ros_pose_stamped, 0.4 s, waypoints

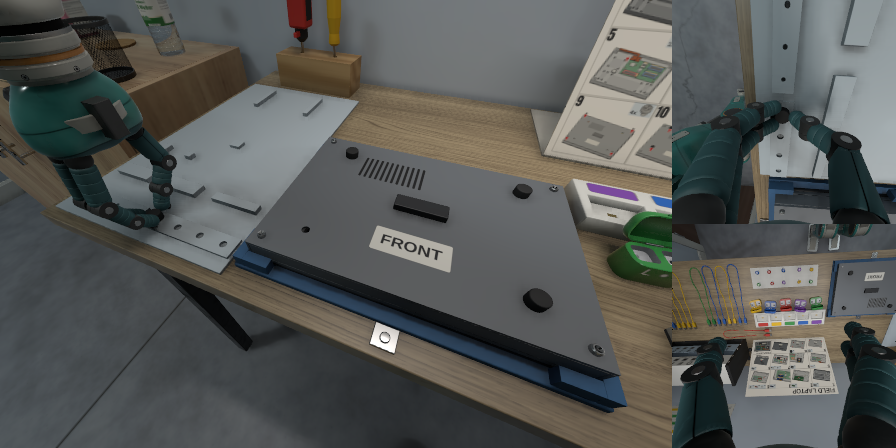R 398 -388 484, 0 0 -100, 0 100 0, 126, tips 0 -75 146, 12 74 147, -12 74 147. L 296 324 19, -3 0 -100, 100 0 -3, 9, tips 0 14 146, 12 -11 147, -12 -13 147. Base. Head 22 49. Camera 179 29 237, 61 24 -75, 37 -93 0
right_pose: {position: {x: 0.3976, y: -0.3881, z: 0.4844}, orientation: {x: 0.001, y: 1.000, z: 0.000, w: 0.001}}
right_gripper: {position: 0.1261}
right_thumb: {thumb_x: 0.0000, thumb_y: -0.0749, thumb_z: 0.1456}
right_index: {index_x: 0.0115, index_y: 0.0736, index_z: 0.1467}
right_middle: {middle_x: -0.0115, middle_y: 0.0736, middle_z: 0.1467}
left_pose: {position: {x: 0.2959, y: 0.3240, z: 0.0195}, orientation: {x: -0.707, y: -0.707, z: 0.011, w: 0.013}}
left_gripper: {position: 0.0089}
left_thumb: {thumb_x: 0.0000, thumb_y: 0.0141, thumb_z: 0.1455}
left_index: {index_x: 0.0115, index_y: -0.0111, index_z: 0.1472}
left_middle: {middle_x: -0.0115, middle_y: -0.0127, middle_z: 0.1471}
base: {forward: 0.0000, left: 0.0000, turn_left: 0.000}
head: {pan: 0.379, tilt: 0.851}

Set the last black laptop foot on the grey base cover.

right_pose: {position: {x: 0.3976, y: -0.3880, z: 0.4845}, orientation: {x: 0.001, y: 1.000, z: 0.001, w: 0.002}}
left_pose: {position: {x: 0.2979, y: 0.3182, z: 0.0519}, orientation: {x: -0.707, y: -0.707, z: 0.011, w: 0.013}}
left_gripper: {position: 0.0000}
left_thumb: {thumb_x: 0.0000, thumb_y: 0.0102, thumb_z: 0.1440}
left_index: {index_x: 0.0115, index_y: -0.0080, index_z: 0.1458}
left_middle: {middle_x: -0.0115, middle_y: -0.0089, middle_z: 0.1458}
